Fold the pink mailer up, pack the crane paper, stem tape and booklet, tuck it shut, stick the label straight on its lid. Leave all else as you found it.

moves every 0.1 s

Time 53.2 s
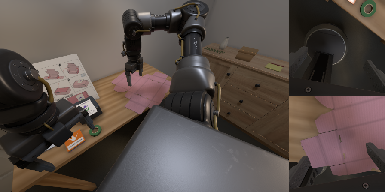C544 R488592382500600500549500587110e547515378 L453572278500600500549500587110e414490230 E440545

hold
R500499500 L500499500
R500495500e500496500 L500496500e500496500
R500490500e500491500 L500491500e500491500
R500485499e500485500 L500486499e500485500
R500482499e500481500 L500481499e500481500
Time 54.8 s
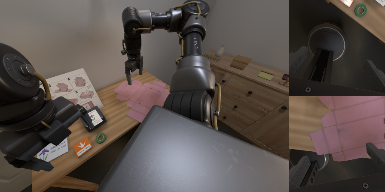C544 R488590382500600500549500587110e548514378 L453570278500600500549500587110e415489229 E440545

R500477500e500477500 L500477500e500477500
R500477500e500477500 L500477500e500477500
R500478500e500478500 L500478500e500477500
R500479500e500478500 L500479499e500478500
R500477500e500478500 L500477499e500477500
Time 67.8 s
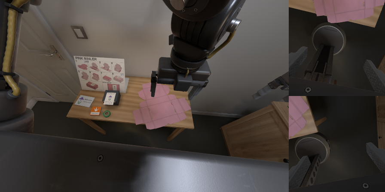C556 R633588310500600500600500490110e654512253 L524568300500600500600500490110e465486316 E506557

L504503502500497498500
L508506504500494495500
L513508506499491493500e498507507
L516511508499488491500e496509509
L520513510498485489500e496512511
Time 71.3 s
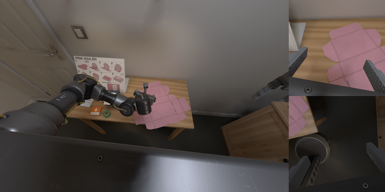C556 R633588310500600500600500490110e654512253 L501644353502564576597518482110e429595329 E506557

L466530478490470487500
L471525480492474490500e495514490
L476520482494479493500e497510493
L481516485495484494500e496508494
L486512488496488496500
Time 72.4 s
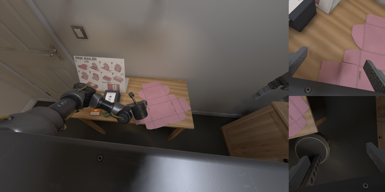C556 R633588310500600500600500490110e654512253 L485658342481576562596500529110e425603323 E506557

R499500503500499500500
R498500506501497499500
R497499510502495499500e499500506
R496499514503493498500e499502509
R495499517503492498500e498502512
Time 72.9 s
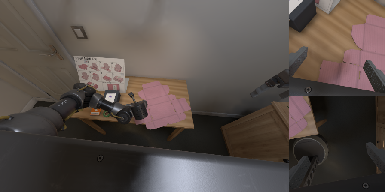C556 R632588314502600503600498497110e653512256 L486658342481576562596500529110e425603323 E506557

R494500521503490498500e497502515
R491500525504489498500e496502517
R488501528505487498500e496504519
R485502531506485498500e495506522
R482504533506483498500e495509524
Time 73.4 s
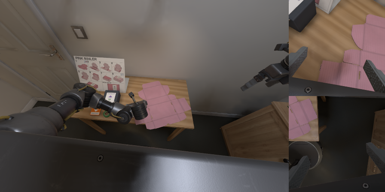C556 R627589327504599510598494518110e651513265 L486658342481576562596500529110e425603323 E506557

R478505536506482498500e494511527
R474506538507481499500e493514528
R471508540507481500500e492516529
R466510541508480501500e492522530
R462511540508480501500e491525531
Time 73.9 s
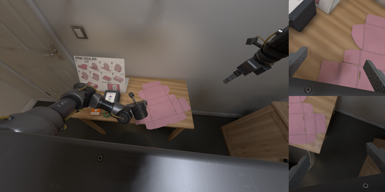C556 R613593345499598522587490548110e647520279 L486658342481576562596500529110e425603323 E506557

R459513539509480502500e491529529
R456515538509480503500e490533529
R454517536510481504500e489536527
R452518533510482506500e490541524
R453518531510484507500e488545522
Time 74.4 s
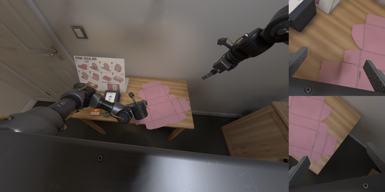C556 R591601363484593534569486571110e642536293 L486658342481576562596500529110e425603323 E506557

R455519529510485507500e488549519 L500500500e499500500
R457521526510487508500e487553515
R460521524510490508500e487556510
R464521522510493509500e486557506
R468521521510495509500e485558502
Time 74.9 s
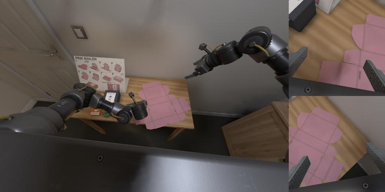C556 R572610375466584543557482580110e635561300 L486658342481577562596500529110e425603323 E506557

R472520520510497509500e482559499
R475520519510500509500e480560495
R480518519509504509500e478559492
R486518518509507509500e476558488
R492519517508511509500e473558485
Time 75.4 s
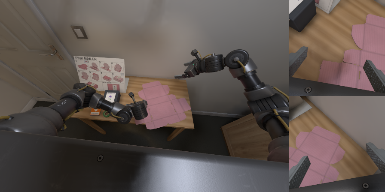C556 R562619384456570556563480575110e625588298 L486658342481577562596500529110e425603323 E506557

R500522514505513508500e472555481
R508526510503515508500e471552478
R515531505501516507500e471548475
R520536498498517505500e472545472
R524539493496517504500e473539472
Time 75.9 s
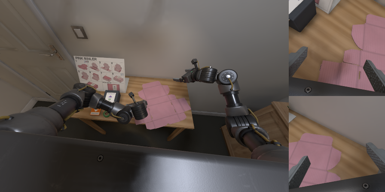C556 R568634387464565567582487556110e611612288 L486658342481577562596500529110e425603323 E506557

R526542488494516503500e475535472
R527543484493515503500e477530472
R525542481493513502500e479526473
R523539479493512502500e482522475
R520536479493510501500e484518478
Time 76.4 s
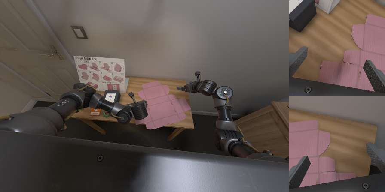C556 R580654378476572566593496537110e601626275 L486658342481577562596500529110e425603323 E506557

R517531480493509501500e486514481
R513525483494507501500e489510485
R509519486496505500500e492508488
R506512491497503500500e495505492
R503506495
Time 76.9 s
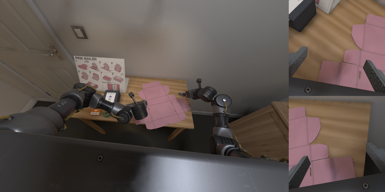C556 R585664372481576562596500529110e596632268 L486658342481576562596500529110e425603323 E506557

hold
hold
hold
R498508506499501500460 L499511505499500499460
R497518512499501499460 L497523510498500499460
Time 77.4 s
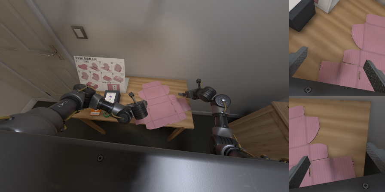C556 R585666373482577561596500528104e596632268 L485660343482577561596500528110e425604323 E506557

R494530516498500499460 L494537514498500499460
R494537517498500499460 L494544516498501499500
R495538515499500500460 L494547515499501499460
R497534511500501500460 L495545513499500500460
R498529506500501499460 L497539509500500500460
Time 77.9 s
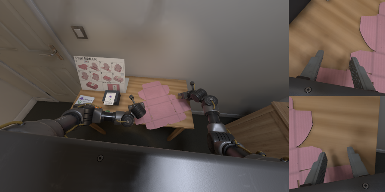C556 R583681379482579559596500528040e594630272 L483679349483579559596500528051e423621305 E506557

R499525503500500499460 L498533505501500500460
R500520501 L499524503501501500463
R500516501500500500500 L499519501
R500511500 L500513500
R500507500 L500509499
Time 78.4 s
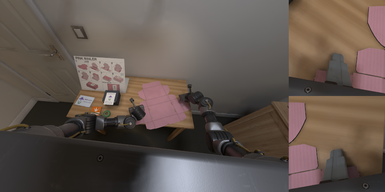C556 R583691380483579560596500528000e593630274 L483691351483579559596500528000e425628295 E506557

R500505499 L500505500
hold
hold
R502502493 L502503494
R503500487 L503501489
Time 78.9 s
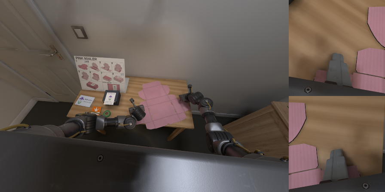C556 R583690379483578560596499528000e593630273 L483691350483578560596500528000e426628296 E506557

R503500479499502500500 L501500486499502500500
R501500473500505500500 L498500486499505500500
R499500467500507500500 L494500489499507500500
R497500464500508500500 L492500492499508499500
R496500464500509500500 L491500495499509499500
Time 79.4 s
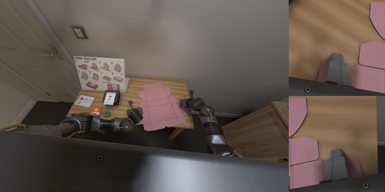C556 R583690366489579561598499519000e592635260 L481691346488579560598500519000e420627296 E506557

R496501463500509500500 L491500497500509500500
R496501462500509500500 L491500496500509500500
R496501462500509500500 L492500495500509500500
R495501462500509500500 L493500494500509500500
R494501462500509500500 L493501495500509500500
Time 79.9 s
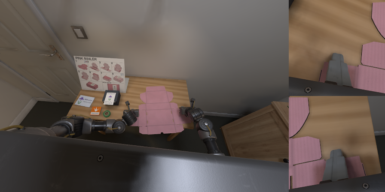C556 R581690348498578562600499504000e589639239 L477691343498579561600500504000e410627291 E506557

R494501462499509500500 L494500495500509500500
R494501463499509500500 L495500495500509500500
R495501467499508500500 L496500495500508500500
R495501474500506500500 L497500496500506500500
R497501484500504500500
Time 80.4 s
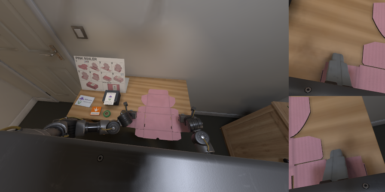C556 R579690333506578562600500491000e586639223 L475690341505579561600500491000e403626288 E506557

hold
hold
hold
hold
R501495502499492500520 L505488496501506499500
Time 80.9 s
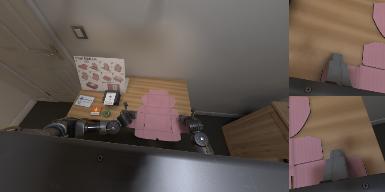C556 R578690332506579561600500491000e586639221 L475690341506579561600500491000e403626287 E506557

R501490504499484499500 L511478492503512498500
R503485506499476498500 L519475484505519498500
R501486505498470498500 L525481475506522498500
R499489502497467498500 L529489463506524498500
R495494499496466498500 L530494455506522497500
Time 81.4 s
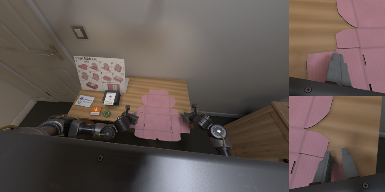C556 R578685334483581557594496534020e599636228 L486681330529573562591499459000e398622289 E506557

R489497497496466499500 L530498449505519497500
R483498497497466499500 L529499447505516498500e514517481
R476498496497466499500 L528499447504513498500e518519477
R470498496497465498500 L527499446503511499500e521521471
R462497495497465498500e509488547 L526500446502508499500e524522464
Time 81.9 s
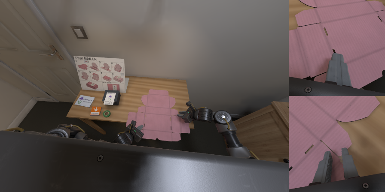C556 R568684332459584536561497579020e611631246 L499680304545568557579500438000e404630280 E506557

R454497494497466498500e509484551 L525501446502505499500e527522460
R444498493497467498500e507480557 L524505446e527521449
R437498493497468498500e500478562 L523512448501501500500e525518444
R432499492497473499500e487483559 L521526460
R435501493498480499500e474493546 L520536476500499500500
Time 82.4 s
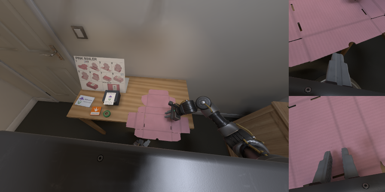C556 R540683329450586509516499599020e611623272 L511687282548567557576500435000e416639258 E506557

R450510495499489499500 L519537497500496500500
R469518498 L518530512499492500500
R485521499500499500500 L513517519499489500500
R492517499 L510505517499488500500
R496510499 L506493515500487500500
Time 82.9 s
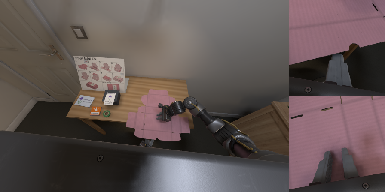C556 R528690328450586505509499600020e601625278 L518697287539567563585500448000e429641254 E506557

R498505499500500500500 L505482513500487500500e525502483
R498505499 L503470513500490500500e518501478
L503461517e511500477
L504462526e506500484
L504469535e507500491
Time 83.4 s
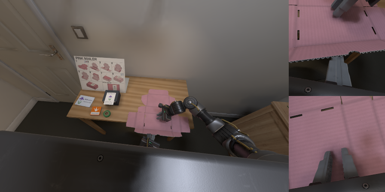C556 R528690329450587505509499600019e601625278 L519683294531568566591500458000e436642245 E506557

L505482544e506501503
L505495547
L504505541
L503509530
L501507517
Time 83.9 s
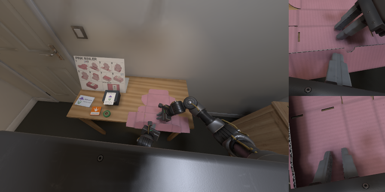C556 R528690328450586505509499600019e601625278 L520683310532568567590500457000e437642250 E506557

hold
L500500504
hold
hold
L499496496
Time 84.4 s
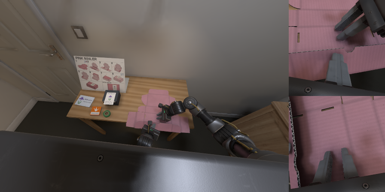C556 R528690329450586506509499600019e601625278 L520683311532567567590499457000e437642251 E506557

L497490489
L492482482
R499504497499500500540 L486475481500501500500e494499478
R501500494499500498540 L479472487e491498469
R504495490499500495540 L473473493501501500540e486497466
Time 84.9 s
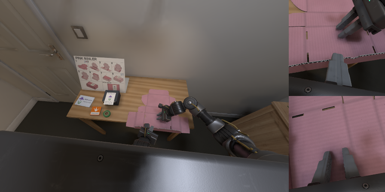C556 R528690327451587505509500600030e602625277 L515673303533567566590499457000e435642242 E506557

R507494483499500492540 L466480500502504501540e468496482
R508495478499500491540 L460486503503509501540
R506500478499501492534 L457490507504513501540
R503502483499501494500e505499498 L457491508504515500532
R501503491e505497502 L459490510503517500500
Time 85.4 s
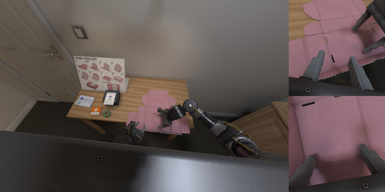C556 R531689318462592504510500599085e604625276 L496667305543564563581503442050e410637244 E506557

R501505496e504496504 L462489511501519500500
R501507499 L467489512500520500500
R500507500501499500500 L472490512499521499500
R499503499508499499500 L478491511498521499500
R499502499516500498500 L483492511498522499500
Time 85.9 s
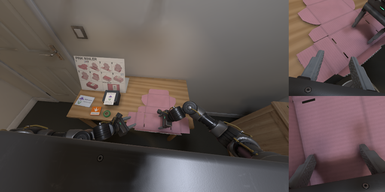C556 R531690318463593509510494599085e606624275 L482661311561564546558503419050e375613273 E506557

R499501499523500498500 L491492511497521499500
R499500498526500498500 L496493511496521498500
R499500498527500498500e514512440 L500494512495519496500
R499501498525501498500e505513437 L501495512494516494500
R499501498525501498500e494514437 L502496513493514492500
